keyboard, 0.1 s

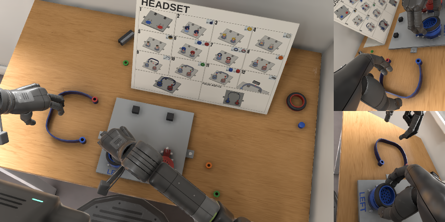R -127 1022 264, 0 100 0, -68 0 73, 52, tips 14 13 125, 24 80 125, 7 80 125, -10 43 56, -22 42 51. L -320 983 361, 1 100 0, -89 1 -46, 62, tips 15 -8 125, 24 -85 125, 6 -85 126, -10 -40 66, -22 -39 59. Base. Camera 1083, 1 93 36, 100 -1 0

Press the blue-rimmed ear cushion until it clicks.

R> f2 x15
